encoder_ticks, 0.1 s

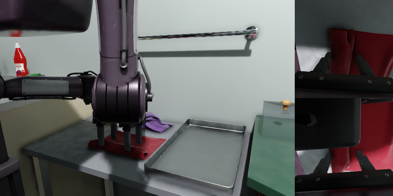R joints -5 0 -25 89 -8 -89 -55, 364 -51 752, -9 1 -100, 100 -2 -9, 64. L joints -5 0 -26 90 -2 -90 -64, 363 62 751, -9 0 -100, 100 -3 -9, 64. Torso joints 811. Base. Camera -257 -432 1104, 86 44 -25, 44 -90 -4
1992,2044,1763,3066,1955,1031,1418,64,1986,2053,1756,3073,2028,1028,1315,64,811,0,0,2048

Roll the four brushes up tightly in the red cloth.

1982,2060,1745,3081,1961,1042,1430,72,1974,2062,1747,3086,2033,1041,1324,72,811,0,0,2048
